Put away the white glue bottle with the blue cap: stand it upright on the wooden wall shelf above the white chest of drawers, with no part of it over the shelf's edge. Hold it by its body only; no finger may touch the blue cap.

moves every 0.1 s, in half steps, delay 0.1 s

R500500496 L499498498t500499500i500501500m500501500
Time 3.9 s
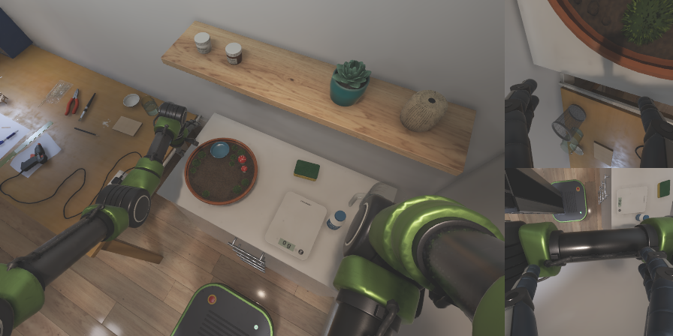C564 R515571221500600500548500588126t500425646i512574647m488574647e540594264 L421728396507588547454545424126t500575645i512426647m488426647e408655300

L495490503498498496500t500491500i500509500m500509500
L486478512498496492500t500488500i500512500m500512500
L477460521494492485500t500489500i500511500m500511500
L470444532492488477500t500489500i500511500m500511500
L471428536487484468500t500489500i500511500m500511500
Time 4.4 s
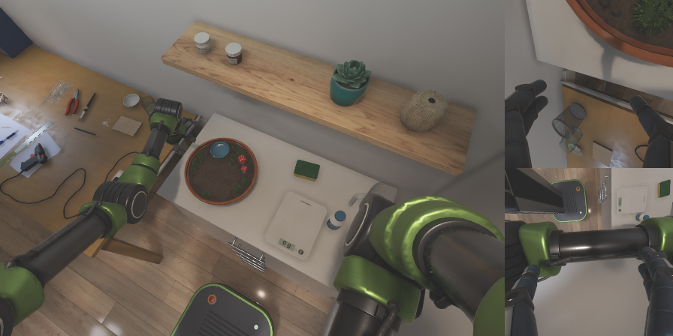C564 R515571220500600500548500588126t500425646i512574647m488574647e541594264 L418725399510588546458546422107t500563646i512439647m488439647e407653301

L478418535486482462500t500489500i500511500m500511500
L492416527483480459500t500500499i500500499m500500499
L507418517482478458500t500493500i500505500m500505500
L528428505482478458500t500497500
L546440493482480458500t500495500i500505500m500505500
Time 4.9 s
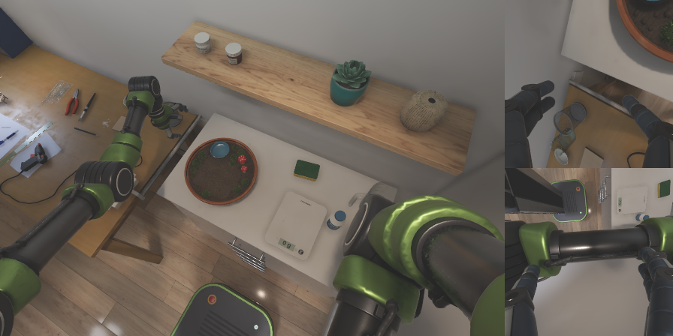C564 R515571221500600500548500588126t500425646i512574647m488574647e541594264 L416709405528588539482545413086t500552646i512449647m488449647e400643311

L568456482481480456500t500494500i500505500m500505500
L583472469481480456500t500486499i500511500m500511500
L600486458479480457500t500496500i500503500m500503500
L615498448480482458500t500504500i500498500m500498500
L626504439482484462500
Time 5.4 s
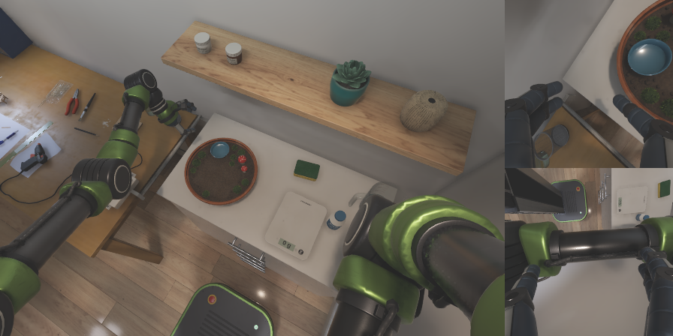C564 R515571220500600500548500588126t500425646i512574647m488574647e541594264 L432703401548581533507535406067t500542645i512458647m488458647e399641313

L632508434482484466500
L633508431485486472500
L632508429485488476500
L631506427487490480500
L629506427489490483500
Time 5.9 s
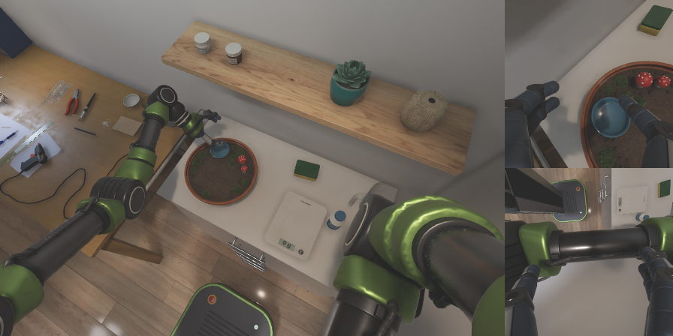C564 R515571220500600500548500588126t500425646i512574647m488574647e540594264 L459704388560574530523520405077t500548646i512454647m488454647e406651304

L626504421490492485500
L624504418491492487500
L621504413491492487500
L618506407493492488500
L614506403494490489500
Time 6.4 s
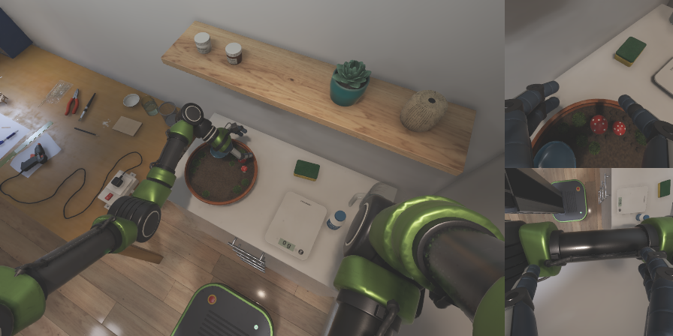C564 R515571220500600500548500588126t500425646i512574647m488574647e540594264 L485705373565570529530511405077t500548646i512454647m488454647e414660292

L611508398497490490500
L606508393497490490500
L602508389497490490500
L595508386499490489500
L591508381499490489500
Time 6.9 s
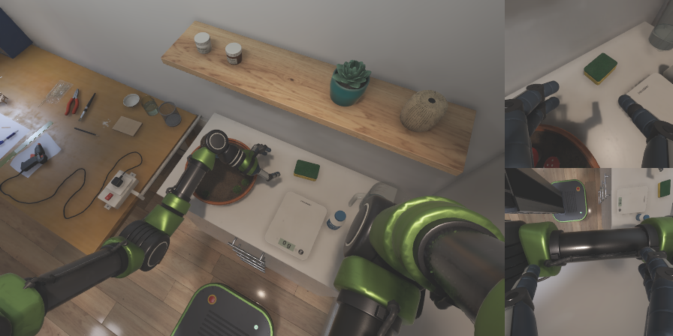C564 R515571220500600500548500588126t500425646i512574647m488574647e540594264 L507707352567567532538506408077t500548646i512454647m488454647e419668277

L587508379501490488500
L585506375501490488500
L582506374501490488500
R497498499 L579506372501490488500
L574506372501492488500
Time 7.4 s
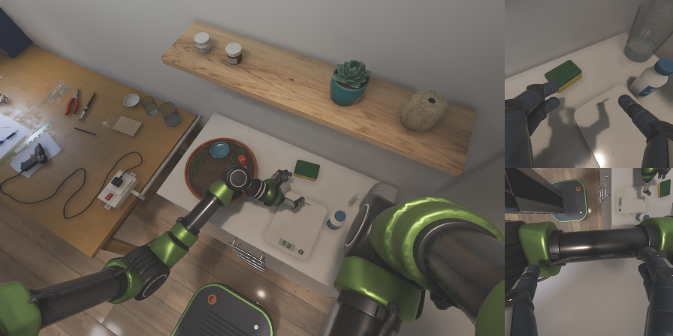C564 R515571220500600500548500588126t500425646i512574647m488574647e540594264 L525709328569562537545504411077t500548646i512454647m488454647e419674262

L571508369502492487500
L565506375502492487500
L559506385502492487500
L547502405502494490500
L534502427502496492500
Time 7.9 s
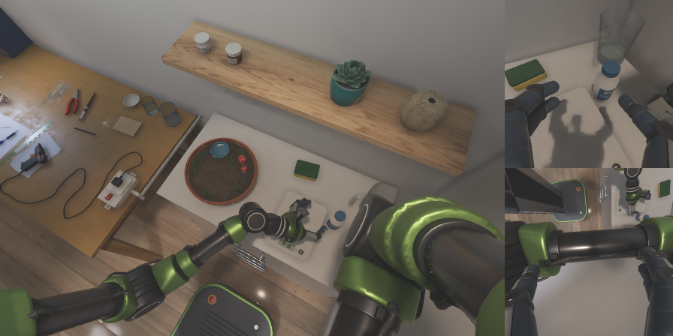C564 R515571220500600500548500588126t500425646i512574647m488574647e540594264 L539710304571556542551501414077t500548646i512454647m488454647e417677250

L520500453502498495500
hold
hold
hold
hold
hold
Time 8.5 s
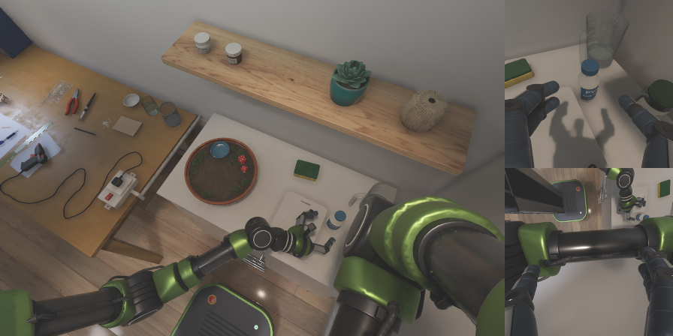C564 R515571220500600500548500588126t500425646i512574647m488574647e540594264 L543711296572554544552500414077t500548646i512454647m488454647e417677247

hold
L496498497
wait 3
L500498500t500499500i500501500m500501500
L506508503
L516518509
L529534516498498501500
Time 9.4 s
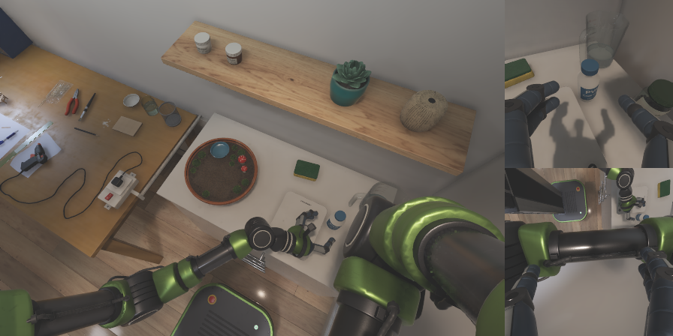C564 R515571220500600500548500588126t500425646i512574647m488574647e540594264 L543711296572554544552500414077t500548646i512454647m488454647e417677247

L539544522
L546552527
L547556529498500501500
L544554527
L540548524
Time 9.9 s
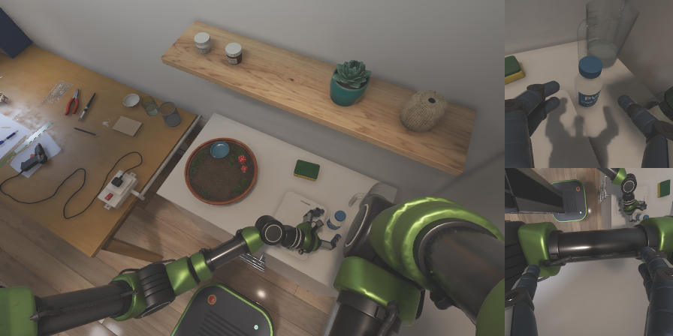C564 R516571220500600500548500588126t500425646i512574647m488574647e540594264 L551720301571554544552500415076t500547646i512454647m488454647e426674252

L535540520
L529534516
L523526513
L516520509
L510514506
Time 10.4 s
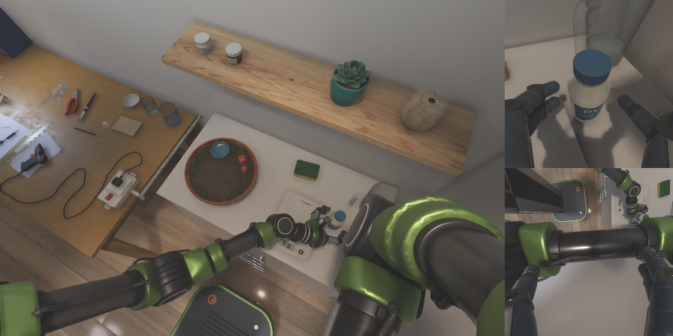C564 R516571220500600500548500588126t500425646i512574647m488574647e540594264 L559729305571555543552500415076t500547646i512454647m488454647e438668258

L506508503
L501504502
hold
hold
Lt500496500i500504500m500504500
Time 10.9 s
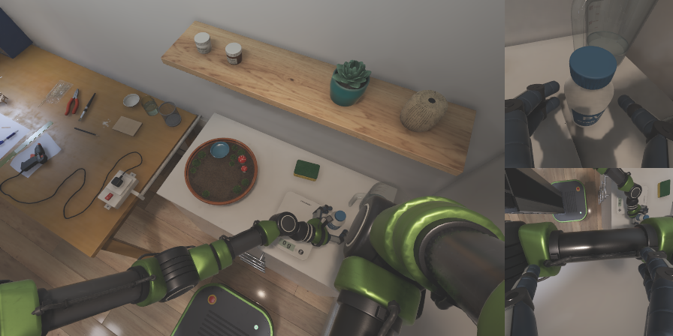C564 R516571220500600500548500588126t500425646i512574647m488574647e540594264 L561731306571555544552500415076t500547646i512454647m488454647e441665260

Lt500495500i500505500m500505500
Lt500495500i500505500m500505500
Lt500495500i500505500m500505500
Lt500495500i500505500m500505500
Lt500495500i500505500m500505500
Lt500495500i500505500m500505500
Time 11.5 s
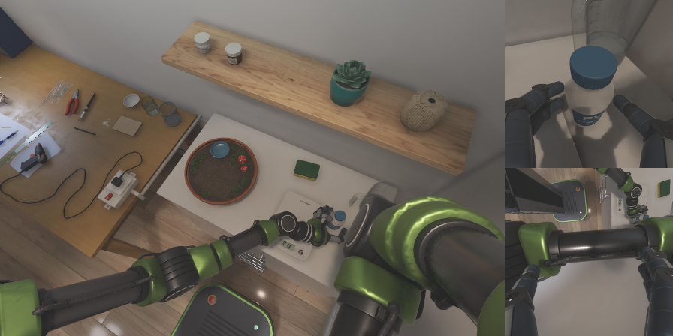C564 R516571220500600500548500588126t500425646i512574647m488574647e540594264 L561731306571555543552500415062t500540646i512461647m488461647e441665260

Lt500495500i500505500m500505500
Lt500495500i500505500m500505500
Lt500495500i500505500m500505500
Lt500495500i500505500m500505500
Lt500499500i500501500m500501500
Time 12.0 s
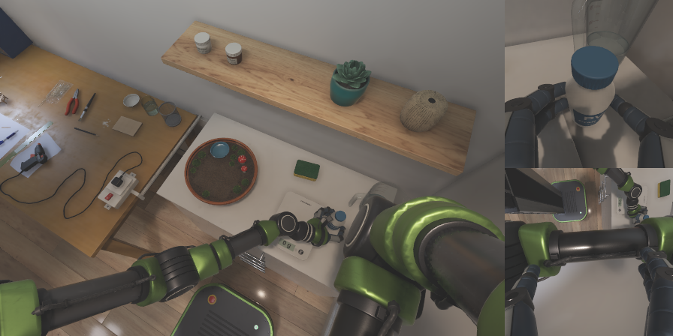C564 R516571220500600500548500588126t500425646i512574647m488574647e540594264 L561731306571555543552500415048t500533646i512468647m488467647e441665260

Lt500493499i500505499m500505499
Lt500487497i500510498m500510498
Lt500481494i500514496m500515496
L497492499i500514497
L497484499t500482495i500515497m500515497
L496468500
L492454502
L488442504
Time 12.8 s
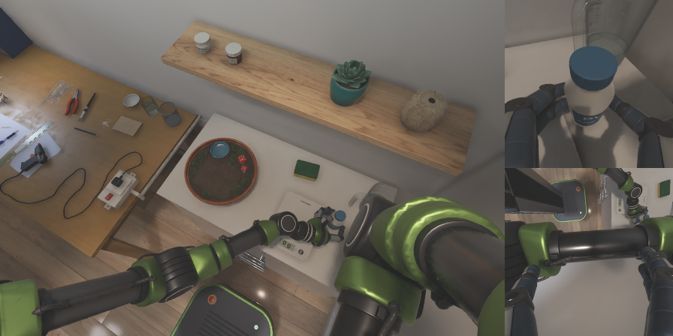C564 R516571220500600500548500588126t500425646i512574647m488574647e540594264 L561729306571555543552500415045t500531645i512469647m488468647e440666259

L482436505
L480442506
L480456506
L486472503
hold
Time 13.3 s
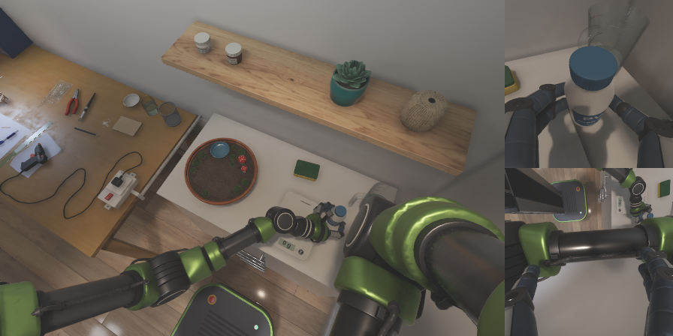C564 R515571220500600500548500588126t500425646i512574647m488574647e540594264 L558719307571555543552500415045t500531645i512469647m488468647e435669257

L496494500
hold
hold
L493480504500500500500
L488462507500502500500
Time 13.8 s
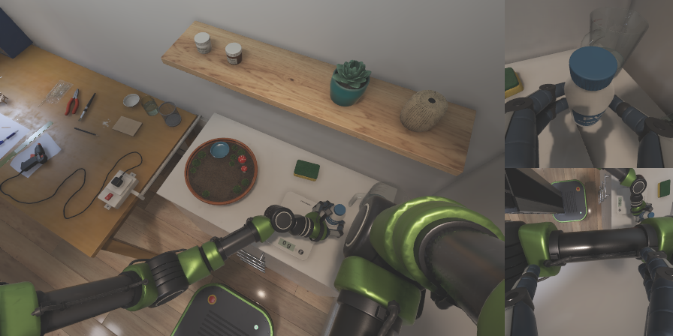C564 R516571220500600500548500588126t500425646i512574647m488574647e540594264 L557717308571555543552500415045t500531645i512469647m488468647e434670257

L480434513498502501500
L473412517498504501500
L464388522498504501500
L459374524499506503500
L456364524
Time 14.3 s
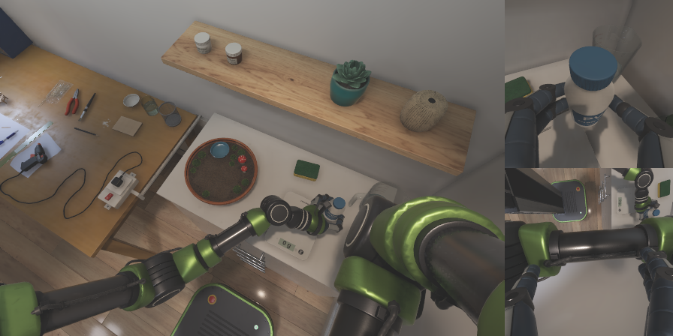C564 R516571220500600500548500588126t500425646i512574647m488574647e540594264 L554705310572556542551499414045t500531645i512469647m488468647e430671257

L454360525499504503500
L451358524499504503500
L450358522
L450358520
L449358518498502501500
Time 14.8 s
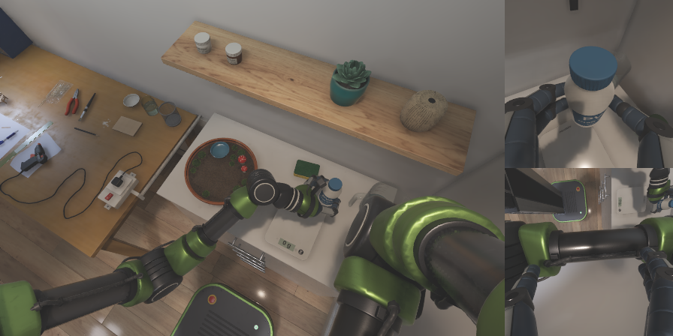C564 R515571220500600500548500588126t500425646i512574647m488574647e540594264 L545677315572557539548499412045t500531645i512469647m488468647e429671260

L449358518
L449356518
L448358517500502500500
L449358518
L449360518
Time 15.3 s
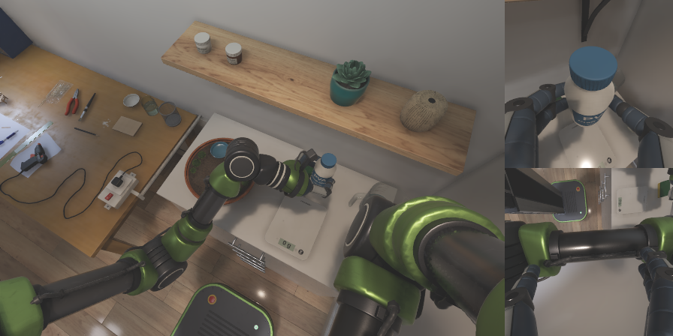C564 R515571220500600500548500588126t500425646i512574647m488574647e540594264 L535649319572558538547499412045t500531645i512469647m488468647e432667267

L449360523
L448362530
L447364540
L451372556500498500500
L454380570500496500500
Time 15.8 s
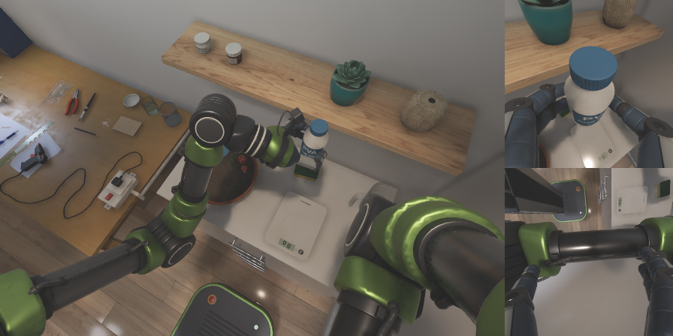C564 R515571220500600500548500588126t500425646i512574647m488574647e540594264 L525622324572558537547499412045t500531645i512469647m488468647e439658280

L463398588
L470418600502496499500
L478446616502496499500
L483472625502494499500
L488500626
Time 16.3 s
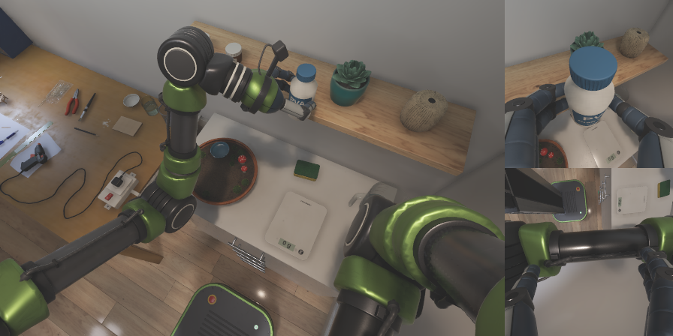C564 R515571220500600500548500588126t500425646i512574647m488574647e540594264 L518603342572558539549499413045t500531645i512469647m488468647e441642297

L493520622503494501500
L495534605
L494538587
L495534564500496500500
L497528545
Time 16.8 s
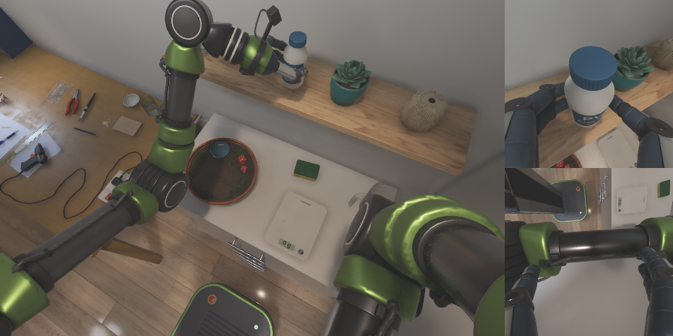C564 R515571221500600500548500588126t500425646i512574647m488574647e540594264 L516606366570558541551500414045t500531645i512469647m488468647e437635306

L496518527
L497512515
hold
hold
hold
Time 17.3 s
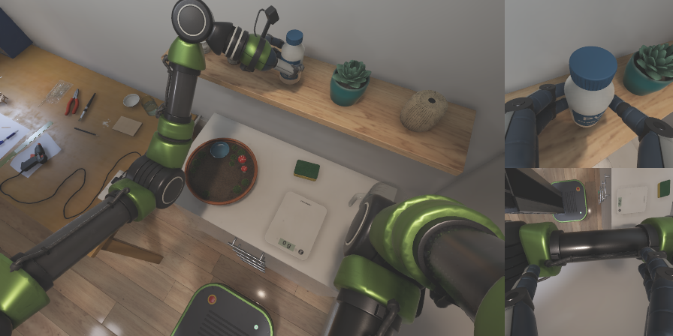C564 R515571220500600500548500588126t500425646i512574647m488574647e540594264 L516610373570558542552500415045t500531645i512469647m488468647e436634307

hold
Lt500484496i500516496m500516496
hold
hold
hold
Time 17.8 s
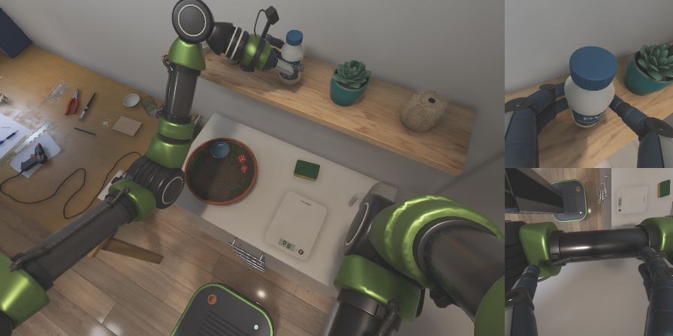C564 R515571221500600500548500588126t500425646i512574647m488574647e540594264 L516611373569558542552500415045t500531645i512469647m488468647e436634307

L498500496
L498504496
L498508496
L498512496
L498512496
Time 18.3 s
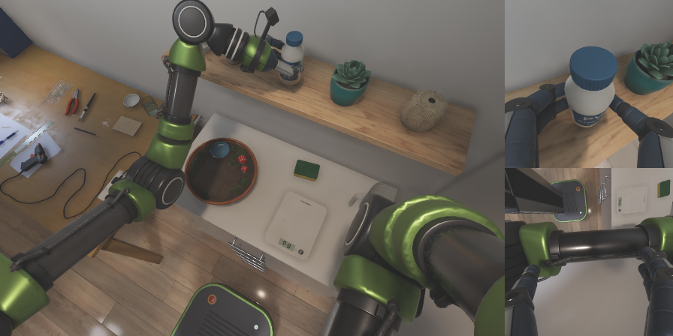C564 R515571221500600500548500588126t500425646i512574647m488574647e540594264 L516611373569558542552500415045t500531645i512469647m488468646e435635307

L498510496
L498508496
L498508496
L498508496
L499498498
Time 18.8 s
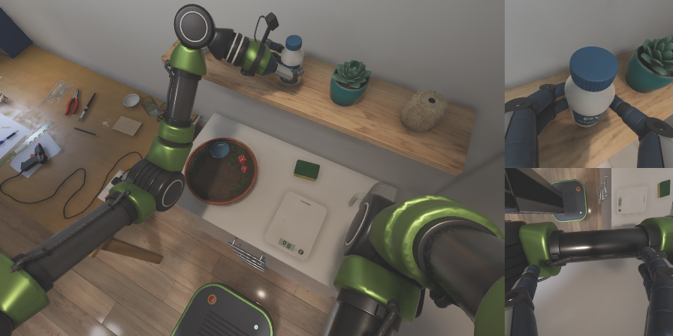C564 R515571220500600500548500588126t500425646i512574647m488574647e540594264 L516614373570558542552500415045t500531645i512469646m488468646e435636306

L499496498
hold
hold
hold
hold
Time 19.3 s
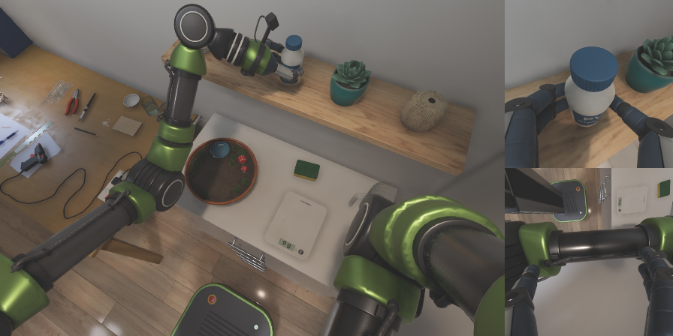C564 R515571221500600500548500588126t500425646i512574647m488574647e540594264 L516613373569558542552500415045t500531645i512469646m488469646e435636306

Lt500488498i500511498m500511498
L499498498t500497500i500503500m500503500
Lt500501500i500499500m500499500
Lt500502500i500498500m500498500
Lt500503500i500497500m500497500
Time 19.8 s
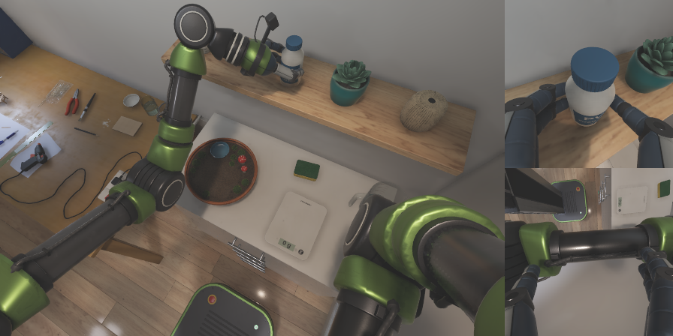C564 R515571220500600500548500588126t500425646i512574647m488574647e540594264 L516613373570558542552500415047t500533645i512468647m488468647e435636306

Lt500504500i500495500m500496500
Lt500513500i500487500m500488500
hold
hold
hold
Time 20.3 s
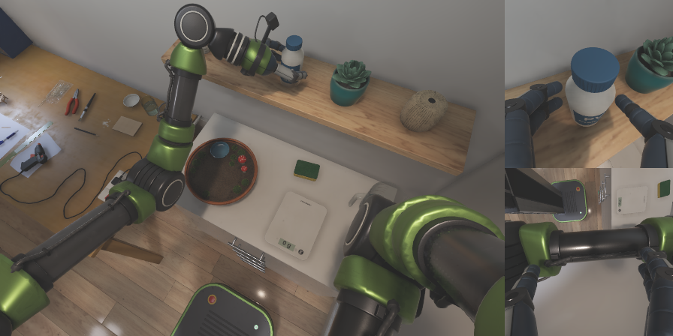C564 R515571220500600500548500588126t500425646i512574647m488574647e540594264 L516613373570558542552500415072t500545646i512456647m488456647e435636306

hold
Lm500499500
L495498496
L488494490
L478488484
L462478475502500499500
L448472467
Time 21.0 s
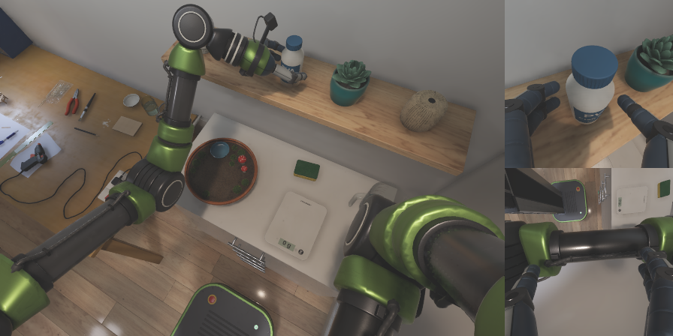C564 R515571221500600500548500588126t500425646i512574647m488574647e540594264 L515613372570558542552500415075t500547645i512454647m488454647e435637306

L433466459503500496500
L422462451503500496500
L415462448503500496500
L415462448503500496500
L423468453
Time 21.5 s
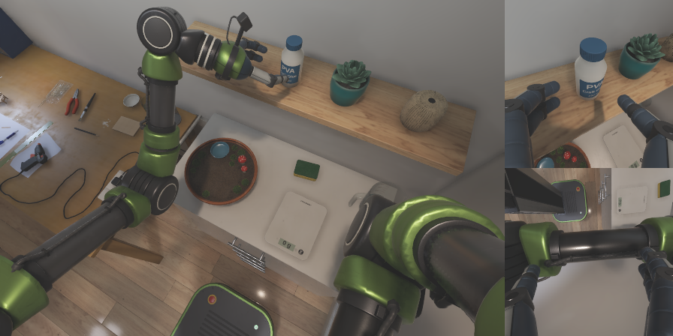C564 R515571220500600500548500588126t500425646i512574647m488574647e540594264 L502606364571556544553500415075t500547645i512454647m488454647e429641305

L433472459501502497500
L448480467501502497500
L463486474
L478492484
hold
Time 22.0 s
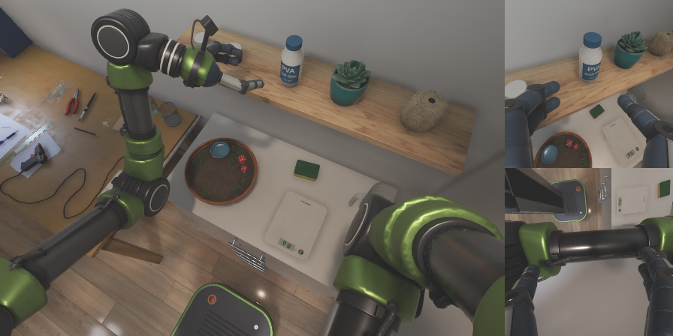C564 R515571221500600500548500588126t500425646i512574647m488574647e540594264 L489601357572554544552500415075t500547645i512454647m488454647e423645305

hold
hold
hold
hold
hold
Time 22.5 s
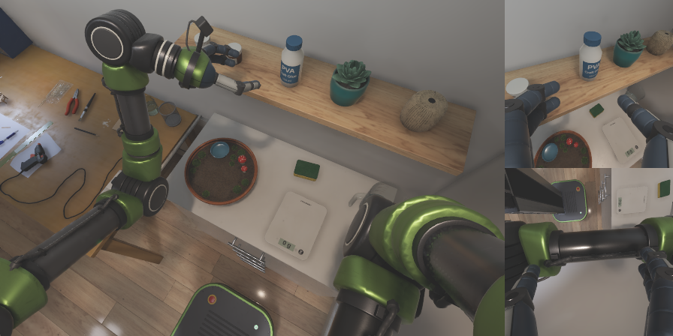C564 R515571221500600500548500588126t500425646i512574647m488574647e540594264 L488601356572554544552500415075t500547645i512454647m488454647e423645305

hold
hold
hold
hold
hold
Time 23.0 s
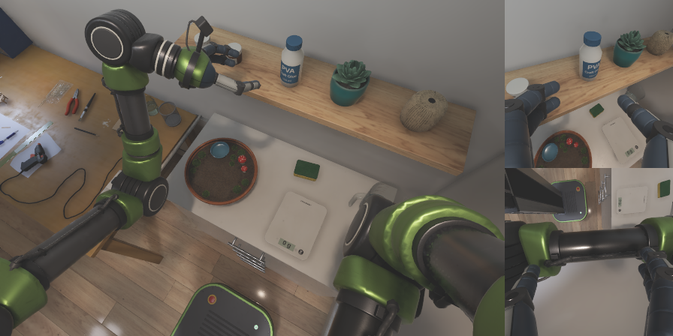C564 R515571221500600500548500588126t500425646i512574647m488574647e540594264 L488601356572554544552500415075t500547645i512454647m488454647e423645305

done
